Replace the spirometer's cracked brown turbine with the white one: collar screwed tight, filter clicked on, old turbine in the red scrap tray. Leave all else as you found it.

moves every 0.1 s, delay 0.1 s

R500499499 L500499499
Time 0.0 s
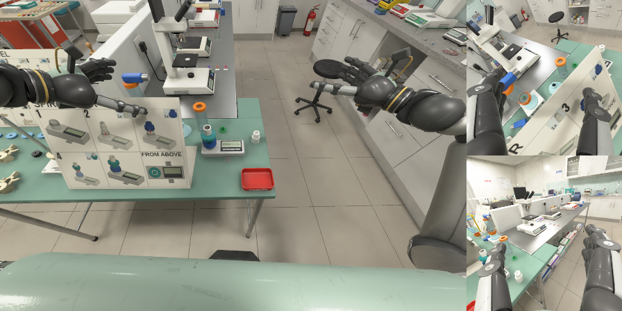C554 R571563367439508579579501562126t500425645i523574647m500574647r477574647e617610260 L428564353544551574563540434126t500576645i523426647m500426647r477426647e358570255

R500498499 L500498499
R501494499e500495500 L500494499e500494500
R501489499e500489500 L500488498e500489500
R500483498e499484500 L500483498e500484500
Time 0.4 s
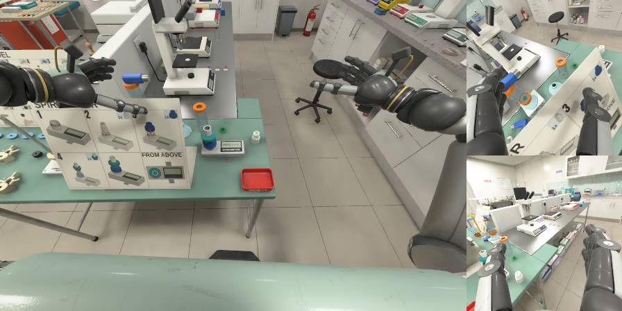C554 R571563367439508579579501562126t500425645i523574647m500574647r477574647e617611260 L427564353544552574563540434126t500576645i523426647m500426647r477426647e358571255

R500480498e500480501 L501480498e500479500
R500475499e501477502 L500475499e499474500
R500473499e502476503 L500473499e498472500
R500475499e501477502 L500475499e499475500
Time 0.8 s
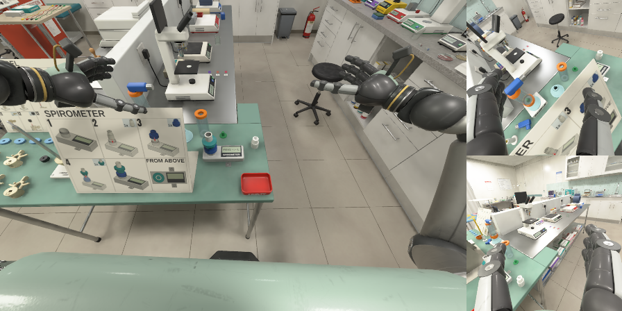C554 R571562367439508579579501562126t500425645i523574647m500574647r477574647e618611261 L427563353544552574563540434126t500576645i523426647m500426647r477426647e358571255

R500477499e500478501 L500477498e500477500
R500478499e499479501 L500478498e500478500
R501478498e500479501 L501478499e500477500
R501480498e500480500 L501480499e500479500
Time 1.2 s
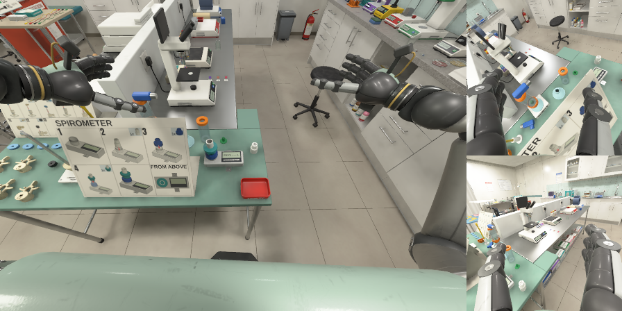C554 R571561367439508579579501562126t500425645i523574647m500574647r477574647e618610261 L427562353544552574563540434126t500576645i523426647m500426647r477426647e358569255

R500480499e499480500 L500480499e500480500
R500479499e499479500 L500479498e500480500
R500478499e500479500 L500478498e500478500
R500478498e500479501 L500477498e500477500
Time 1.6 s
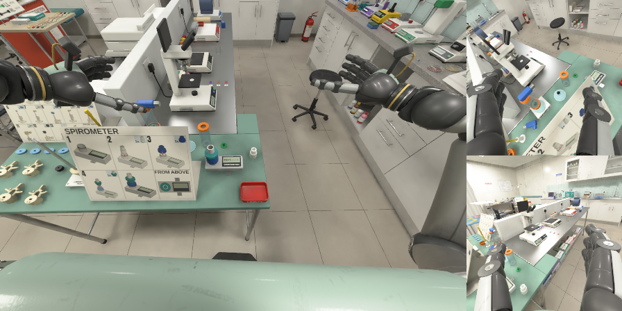C554 R571561367439508579579501562126t500425645i523574647m500574647r477574647e618611261 L428563353544552574563540434126t500576645i523426647m500426647r477426647e358570255

R500478498e500479501 L500477499e499477500
R501478499e500479501 L500478499e500478500
R501479499e500479501 L500479499e500479500
R500480499e499480500 L500480498e500480500
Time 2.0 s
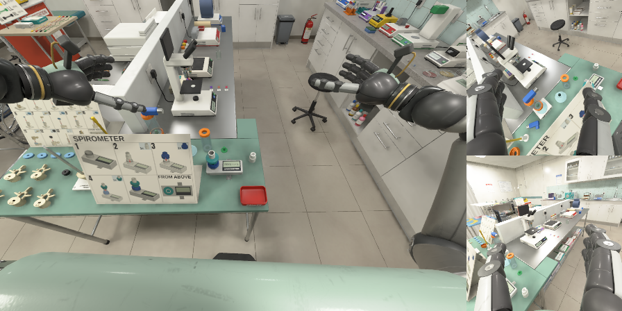C554 R571561367439508579579501562126t500425645i523574647m500574647r477574647e618610261 L427562353544552574563540434126t500576645i523426647m500426647r477426647e358569255

R500478498e499479501 L500479498e500478500
R500477498e500479501 L501478498e500478500
R500479499e500480500 L501480499e500479500
R500481499e499480500 L500480499e500480500
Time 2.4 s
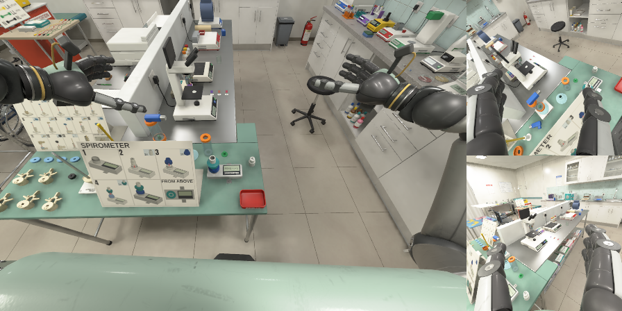C554 R571561367439508579579501562126t500425645i523574647m500574647r477574647e618609261 L427562353544552574563540434126t500576645i523426647m500426647r477426647e358568255

R501484499e498482498 L500483499e501484500
R501487498e498486498 L500487498e501488500
R500492498e499492499 L500493498
hold
